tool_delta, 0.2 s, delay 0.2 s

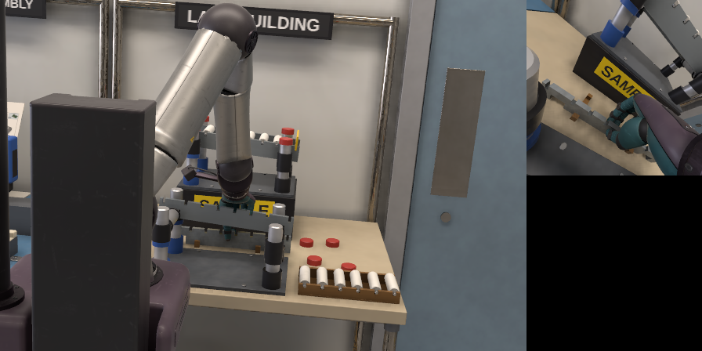R -46 510 1506, 0 100 7, 7 -7 100, 6, tips 15 37 124, 23 58 125, 6 57 126, -10 40 63, -21 39 57. Camera 1408, 2 23 97, 100 -7 0

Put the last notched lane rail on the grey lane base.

R501505432500500500494t501512496i499496499m500494497r500500495l500501497
